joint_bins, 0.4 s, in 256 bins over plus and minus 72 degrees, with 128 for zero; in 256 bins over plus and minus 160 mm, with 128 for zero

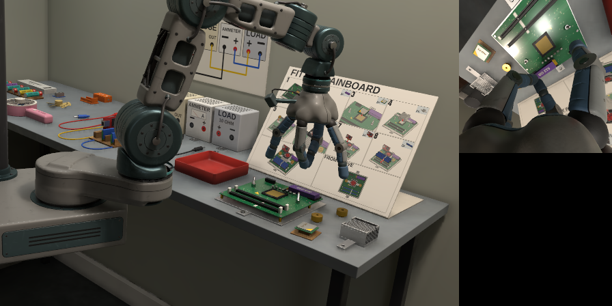R joints 46 -38 10 100 0 70 -34, 536 -169 106, 1 0 -100, 90 44 1, 0, tips 0 -6 156, 90 0 158, 0 7 156, -90 0 158. Torso joints 488. Base. Camera -235 -1089 469, 50 81 -29, 86 -50 9

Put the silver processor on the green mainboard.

134 126 122 131 129 131 110 0 128 118 134 140 128 123 128 143 138 116 128 123 128 128 128 128
